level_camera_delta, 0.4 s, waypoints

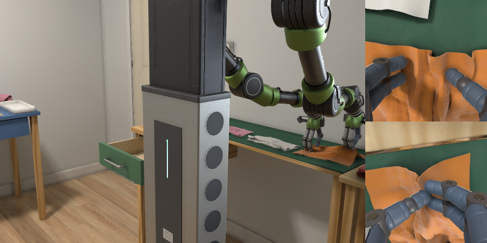R 700 495 1567, -1 100 -1, -79 -1 -61, 0, tips 0 -3 140, 12 6 143, -12 7 144. L 587 539 1704, -1 100 -1, 75 2 66, 48, tips 0 33 146, 12 -31 146, -12 -32 146. Base. Camera 1337, 0 24 97, 100 0 0

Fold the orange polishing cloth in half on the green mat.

Rt500517490i500486493m500483492 L500506500500500500501t500500500i500500500m500500500 B500500500
